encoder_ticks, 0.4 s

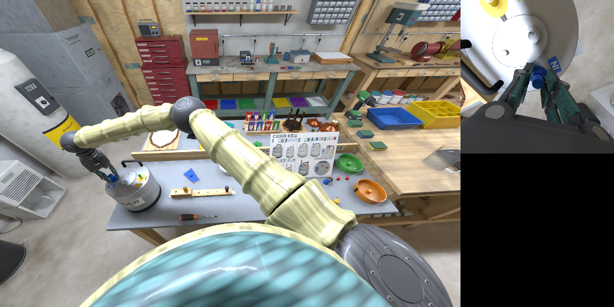R joints 93 -15 71 60 -77 -74 -135, 730 385 227, 0 1 -100, -48 88 0, 26. Torso joints 820. Base. Head -20 48. Camera 124 -27 866, 63 -23 -74, -34 -94 0
3107,1873,2851,2735,1170,1210,513,26,820,0,0,2048,1821,2595

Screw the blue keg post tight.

3083,1882,2890,2737,1125,1185,285,7,819,0,0,2048,1823,2594
